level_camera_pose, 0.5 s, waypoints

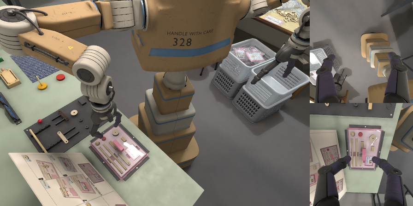R -125 618 341, 1 100 -2, 70 1 72, 51, tips 0 -34 146, 0 34 146. L 477 467 507, 0 100 0, -95 0 -31, 126, tips 0 75 146, 0 -74 147. Base. Camera 757, 6 79 61, 100 -8 0
R469655335501600498570501572051t500500500i500500500 L619617377500600500405500469126t500500500i500500500 B500500500

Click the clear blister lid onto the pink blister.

R467651336500600499570500572050 L619617376500600500405500469126
